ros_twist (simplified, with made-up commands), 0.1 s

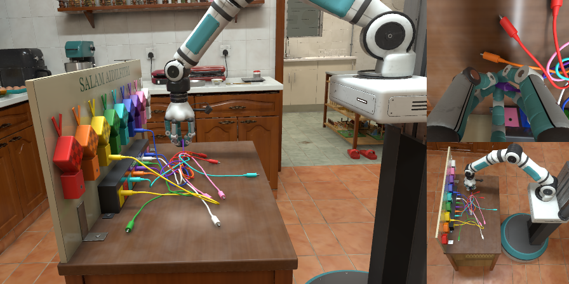R 640 -196 857, 2 -5 -100, 82 58 -2, 8, tips 0 -10 144, 12 -6 144, 6 13 143, -6 10 146, -11 -4 141. Base. Camera 515 908 1184, 1 -96 -28, -100 0 -4

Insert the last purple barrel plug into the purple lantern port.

twist: {linear: {x: -0.001, y: 0.029, z: 0.012}, angular: {x: 0.00, y: 0.00, z: 0.00}}
gripper: {position: 0.022}
thumb: {thumb_x: 0.000, thumb_y: -0.038, thumb_z: 0.058}
index: {index_x: 0.059, index_y: -0.009, index_z: 0.079}
middle: {middle_x: 0.049, middle_y: 0.040, middle_z: 0.080}
ring: {ring_x: -0.040, ring_y: 0.050, ring_z: 0.100}
little: {little_x: -0.059, little_y: -0.019, little_z: 0.070}
cmd_vel: {linear: {x: 0.000, y: 0.000}, angular: {z: 0.00}}
